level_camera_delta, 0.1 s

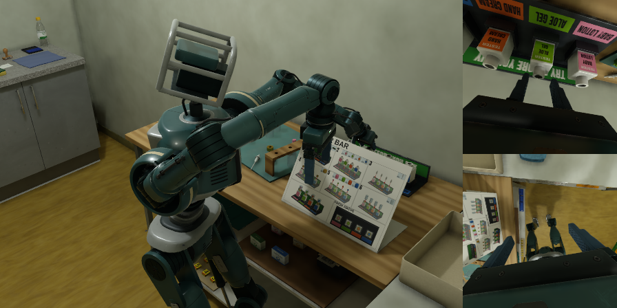R 190 628 1004, 0 100 0, -48 0 -88, 110. L 520 959 1691, 47 76 45, -69 0 73, 43. Base. Camera 1073, -2 50 87, 100 4 0

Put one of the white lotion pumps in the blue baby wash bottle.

R500500500 L465468511498487502483
